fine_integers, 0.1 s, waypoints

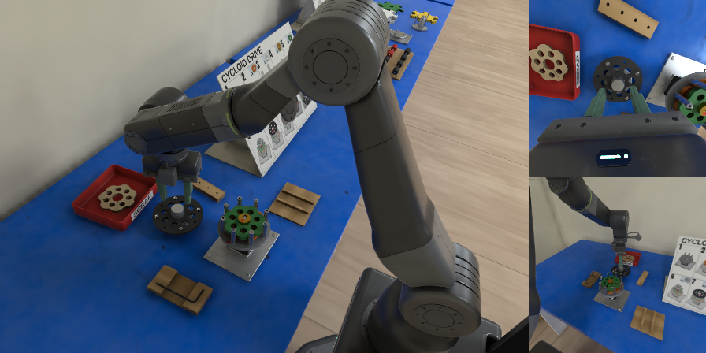R 606 -11 101, 0 0 -100, -93 -36 0, 44. Base. Camera 220 444 736, 27 -67 -69, -89 -45 9
60594,-1062,10073,25927,-17715,32,4395,0,0,0

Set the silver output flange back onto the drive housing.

60610,-1052,9418,25908,-17756,-3,4395,16,31,12
